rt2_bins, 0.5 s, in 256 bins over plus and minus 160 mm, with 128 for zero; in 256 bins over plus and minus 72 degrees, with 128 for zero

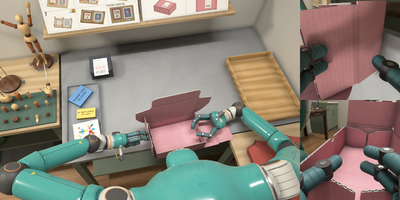R 343 -148 861, -26 96 -7, 96 26 10, 25, tips 0 -19 143, 12 26 146, -12 21 146. L 335 115 893, 11 -86 -49, 7 50 -86, 59, tips 0 39 145, 12 -38 147, -12 -38 146. Base. Camera -94 170 1944, 51 -11 -85, -20 -98 1

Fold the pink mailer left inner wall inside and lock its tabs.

0 128 128 128 128 128 128 183 128 128 128 128 128 128 128 128 128 128 120 129 128 128 128 134 128 128 128 128 128 127 128 128 128 128 128 128
